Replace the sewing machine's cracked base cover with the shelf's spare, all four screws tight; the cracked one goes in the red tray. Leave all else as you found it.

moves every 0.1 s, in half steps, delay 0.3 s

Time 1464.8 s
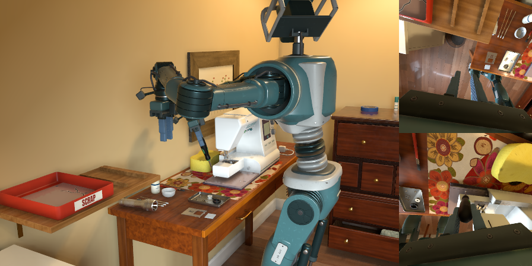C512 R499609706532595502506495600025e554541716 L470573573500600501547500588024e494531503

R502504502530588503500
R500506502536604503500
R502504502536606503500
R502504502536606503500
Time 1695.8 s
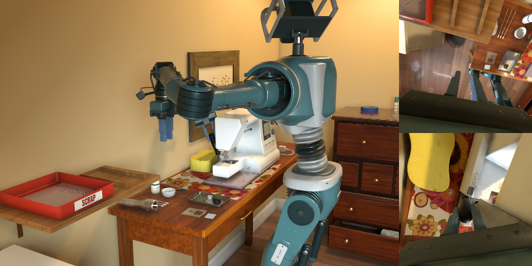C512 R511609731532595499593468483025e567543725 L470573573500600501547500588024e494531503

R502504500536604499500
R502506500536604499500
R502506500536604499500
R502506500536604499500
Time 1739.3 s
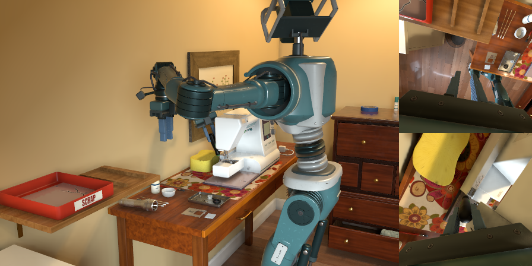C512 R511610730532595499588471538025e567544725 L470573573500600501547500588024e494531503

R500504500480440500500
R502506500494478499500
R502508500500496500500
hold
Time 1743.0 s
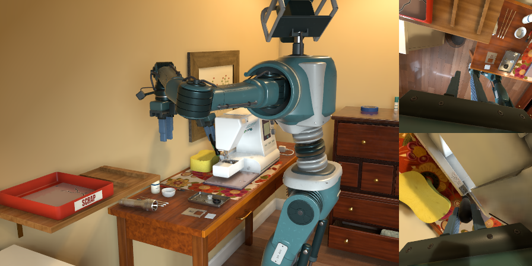C512 R512610731532595499542485411025e568544726 L470573573500600501547500588024e494531503

R502504500536604499500
R502506500536604499500
R502506500536604499500
R502506500536604499500e498500500
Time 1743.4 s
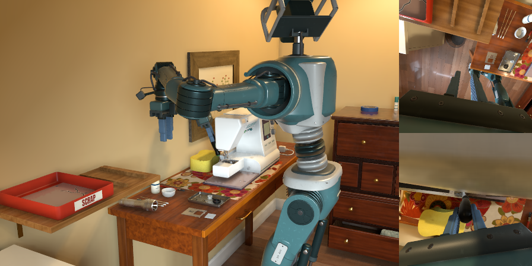C512 R512610730532595499475508403025e568545725 L470573573500600501547500588024e494531503

R500506500536604499500
R500506500536604499500
R500506500536604499500
R502506500536604499500
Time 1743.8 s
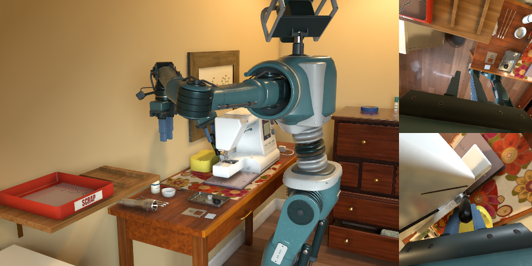C512 R512610730532595499412529463025e568545725 L470573573500600501547500588024e494531503

R502506500536604499500
R500506502536604499500
R500506502536604499500
R500506502536604499500
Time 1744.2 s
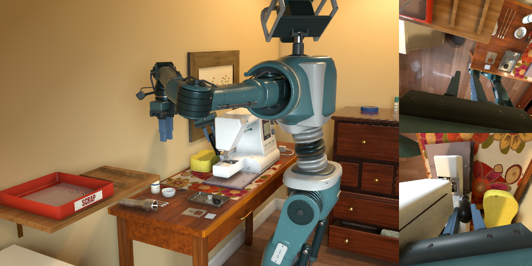C512 R511610730532595500415529544025e568546725 L470573573500600501547500588024e494531503

R502504502534598499500
R502502502520562500500
R502498502504514500500
R500496500486460499500
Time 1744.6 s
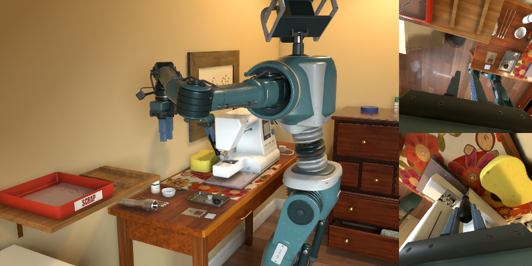C512 R511610730532595499463513592025e567546725 L470573573500600501547500588024e494531503

R502498498472418501500
R502498498466398501500
R502498498464396501500
R500498500464398499500
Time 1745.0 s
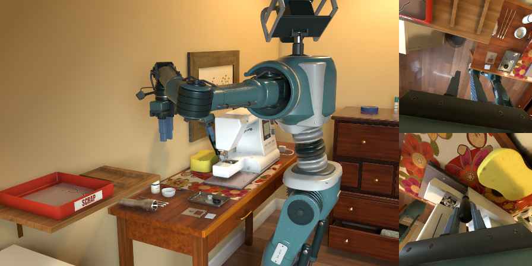C512 R511610730532595499451517586025e568546725 L470573573500600501547500588024e494531503

R500500500464396499500
R502500500464396501500
R502498500466396501500
R502498500464396501500
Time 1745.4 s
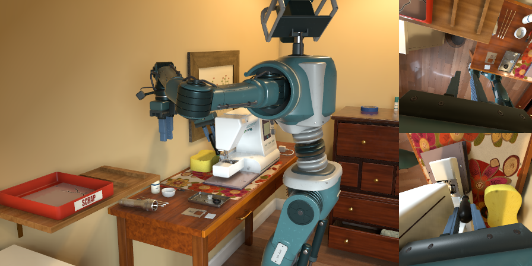C512 R512610730532595499407532520025e568546725 L470573573500600501547500588024e494531503

R500500502464396501500
R500500502466396501500e500490502
R500498502466396501500
R500498502466396501500
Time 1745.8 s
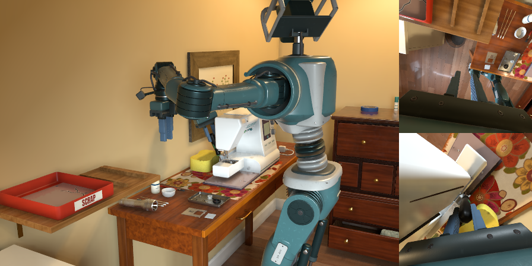C512 R512610730532595499423525441025e568545726 L470573573500600501547500588024e494531503

R500500502464396501500
R500500502464396501500
R500500502466396501500
R498500502466396501500
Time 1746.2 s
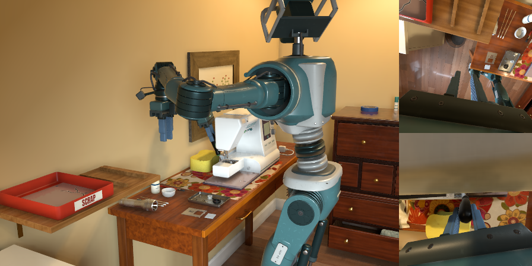C512 R512609730532595499489503401025e568544726 L470573573500600501547500588024e494531503

R498500502466396499500
R498500500466396499500
R500500502464396501500
R500500502464396501500
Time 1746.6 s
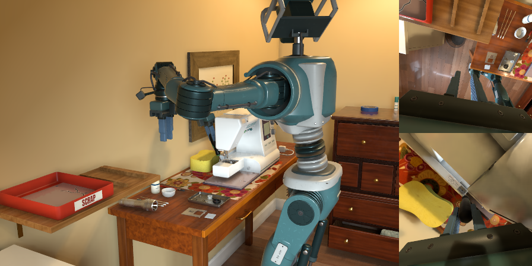C512 R512610731532595499562479424025e568544726 L470573573500600501547500588024e494531503

R498500500466396501500
R498500500466396499500
R498500500464396499500
R498500500464396499500
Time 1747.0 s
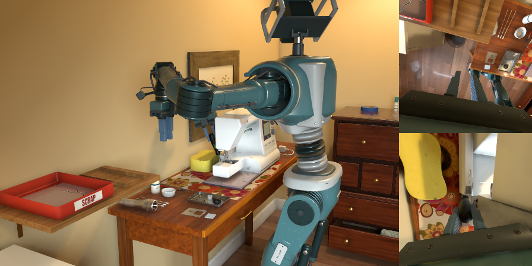C512 R512610731531595499594469486025e568544726 L470573573500600501547500588024e494531503

R498500498466394501500
R500498498464396501500
R500498498466404501500
R500500500478440500500
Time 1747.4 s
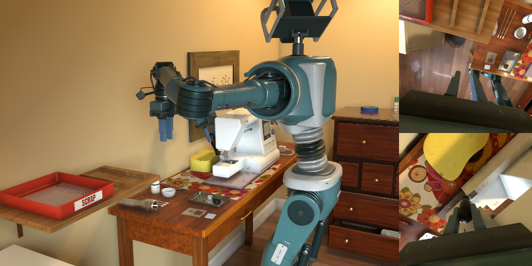C512 R511610731532595499573476564025e567544725 L470573573500600501547500588024e494531503

R500500500492478501500
hold
hold
hold
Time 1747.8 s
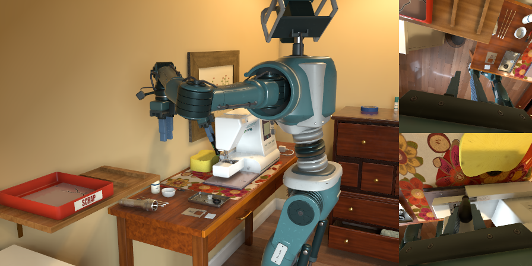C512 R511610731532595499526492596025e567544725 L470573573500600501547500588024e494531503

R498500500
R500504500
R502506500
R502506500
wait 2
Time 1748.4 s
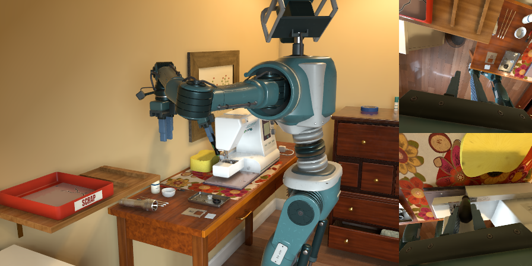C512 R511610731532595499526492596025e567544725 L470573573500600501547500588024e494531503

R500504500514542499500
R500504502530586499500
R502504502536604501500
R504504502536604501500
R502504502536604501500
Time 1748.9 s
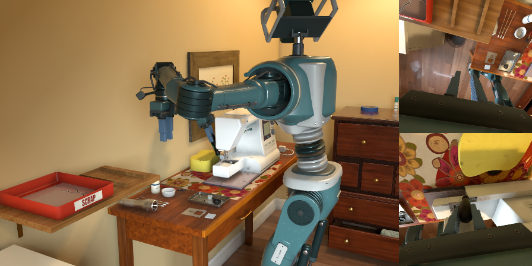C512 R511610731532595499546485588025e567544725 L470573573500600501547500588024e494531503

R502504502536604499500
R502504502536604499500e502498500
R504504502536604499500
R504504502536604501500
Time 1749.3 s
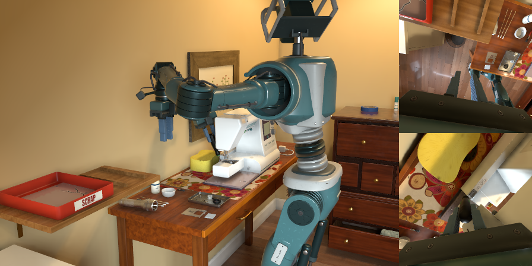C512 R511610731532595499592469523025e567545725 L470573573500600501547500588024e494531503

R504504500536604499500
R502504500536604499500
R502504500536604499500
R504504498536604499500
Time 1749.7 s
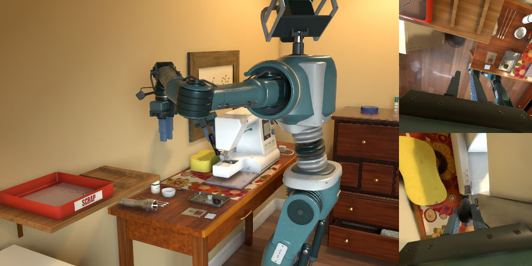C512 R512610731532595499584472453025e568544725 L470573573500600501547500588024e494531503

R504504498536604499500
R502506500536604499500
R502506500536604499500
R502506498536604499500e502498502
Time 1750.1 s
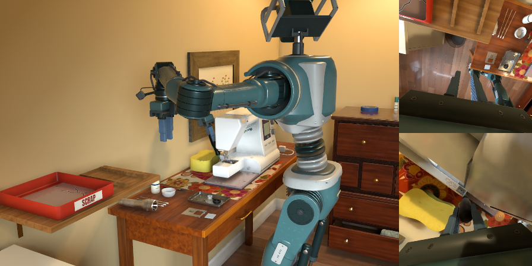C512 R512610731532595499514495401025e568545726 L470573573500600501547500588024e494531503

R502506500536604499500
R500506500536604499500
R500506500536604499500
R500506500536604499500
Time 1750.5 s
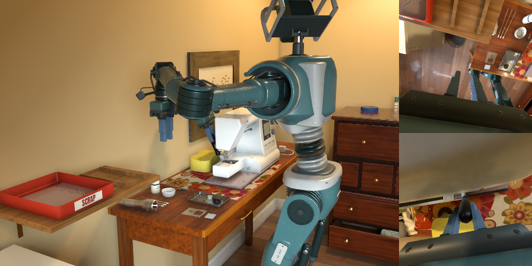C512 R512610730532595499440519422025e568545726 L470573573500600501547499588024e494531503

R502506500536604499500
R502506500536604499500
R500506502536604499500
R500506502536604499500
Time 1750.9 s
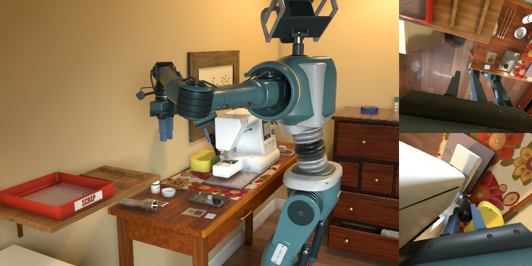C512 R512610730532595499405532494025e568545725 L470573573500600501547500588024e494531503

R500506502536604499500
R502506502536604499500
R502506502534596499500
R502502502520560500500
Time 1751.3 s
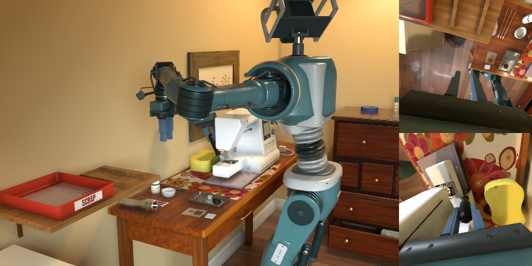C512 R511610730532595499432523569025e567546725 L470573573500600501547500588024e494531503

R502498502504514500500
R502498500486460499500
R502498498472418501500
R502498498466400501500
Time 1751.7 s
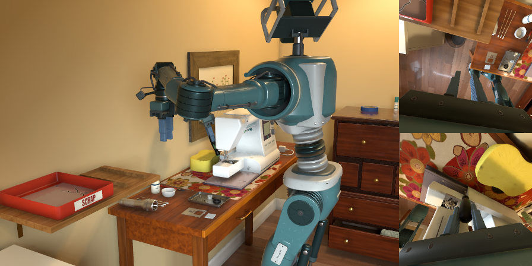C512 R511610730532595499480508598025e568546725 L470573573500600501547500588024e494531503

R500498498464396499500
R500498500464396499500
R502498500464396499500
R502498500464396501500
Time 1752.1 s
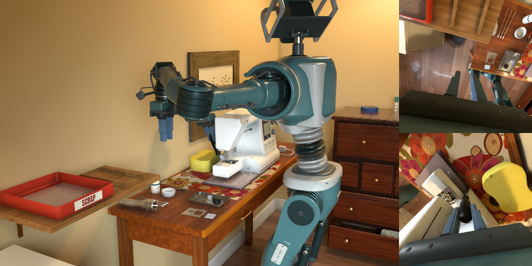C512 R512610730531595499428524566025e568546725 L470573573500600501547500588024e494531503

R502498500464396501500
R500500500466398501500
R500500500466398501500
R500500502464396501500
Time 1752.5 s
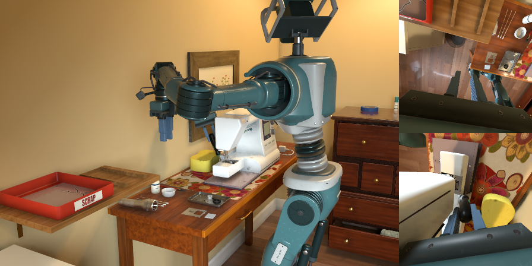C512 R512610730532595499406531488025e568546726 L470573573500600501547500588024e494531503

R500500502464396501500
R500500502464396501500
R500500502464396501500e498490500
R500500502464396501500
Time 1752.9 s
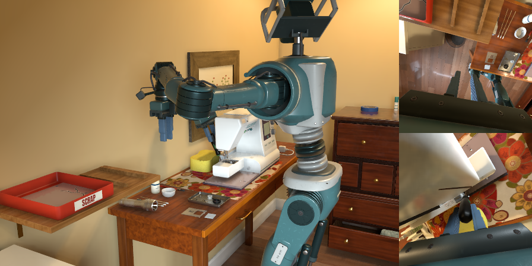C512 R512610730532595499436521426025e568545726 L470573573500600501547500588024e494531503

R500500502466396501500
R500500502466396501500
R498500502466396501500
R498500502464396501500
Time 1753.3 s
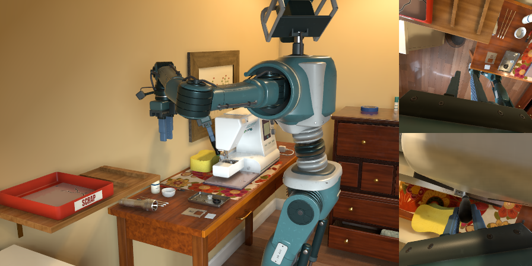C512 R512610731532595499518493402025e568544726 L470573573500600501547500588024e494531503

R498500500464396499500
R498500500466396499500
R498498500466394501500
R500498500464396501500
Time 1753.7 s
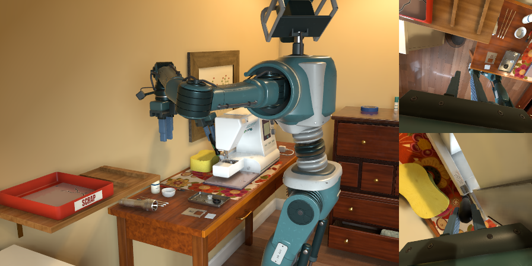C512 R512610731532595499581472448025e567544725 L470573573500600501547500588024e494531503

R500500500464396501500
R498500500464396499500
R498500498464396499500
R498500498464396501500
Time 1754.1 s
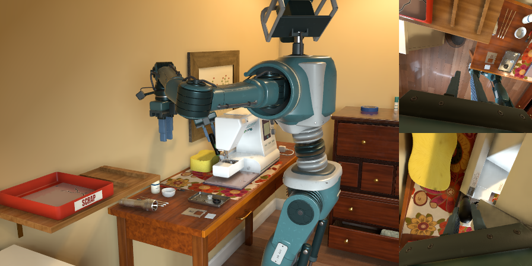C512 R511610731532595499593469518025e567544725 L470573573500600501547500588024e494531503

R500500498468404501500
R502504500480440500500
R502506500492478501500
hold
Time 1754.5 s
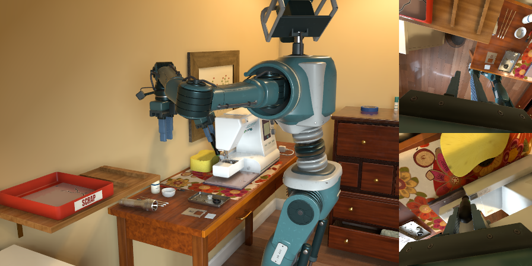C512 R511610731532595499551484585025e567544725 L470573573500600501547500588024e494531503

hold
R500506500516544499500
R500506502530588499500
R502504502536604501500
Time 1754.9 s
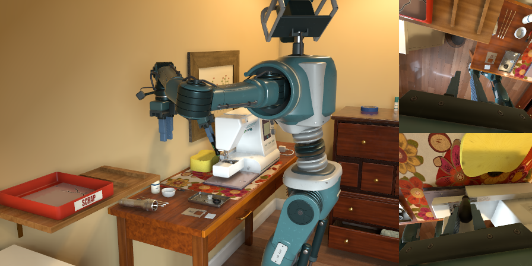C512 R511610730532595499526492596025e567544725 L470573573500600501547500588024e494531503

R504504504536606501500
R502504502536606501500
R502504502536606499500
R502504500538604499500
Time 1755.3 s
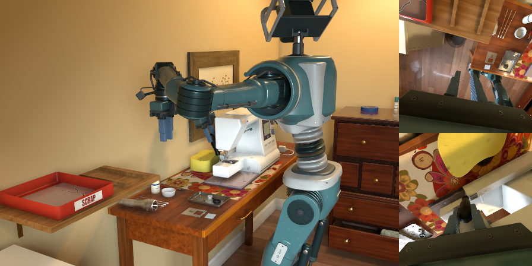C512 R511610731532595500575475561025e567544725 L470573573500600501547500588024e494531503

R504504500538604499500
R504504502536604501500
R504504502536604501500
R502504500536604499500e504494502
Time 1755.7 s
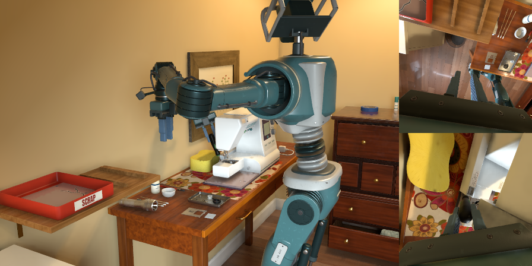C512 R511610731532595500593468482025e567545725 L470573573500600501547500588024e494531503

R502506500536604499500
R502506500538604499500
R502504500536604499500
R502506500536604499500
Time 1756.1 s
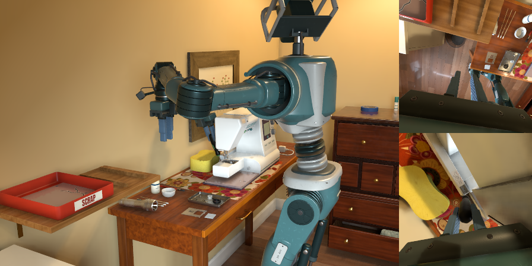C512 R512610731532595499551482416025e568544726 L470573573500600501547500588024e494531503

R502506500536604499500
R502506498538604499500
R502506498538604499500
R502506500536604499500
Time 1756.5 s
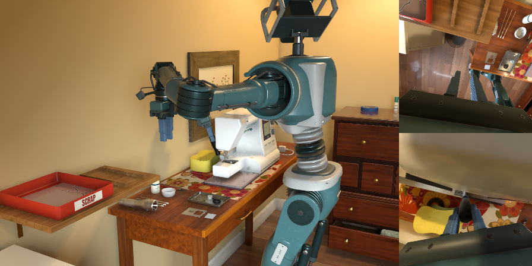C512 R512610731532595499475507403025e568544725 L470573573500600501547500588024e494531503

R502506500536604499500
R502506500536604499500
R500506500536604499500
R500506500536604499500
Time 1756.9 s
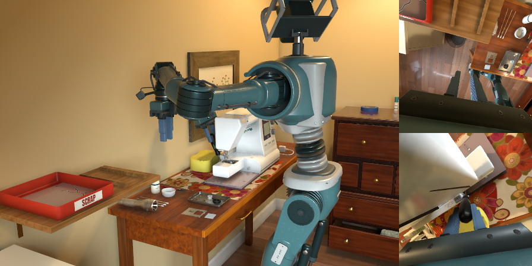C512 R512610730532595499421526445025e568545725 L470573573500600501547500588024e494531503

R500506500536604499500
R502506502536604499500
R502506502536604499500
R502506502536604499500
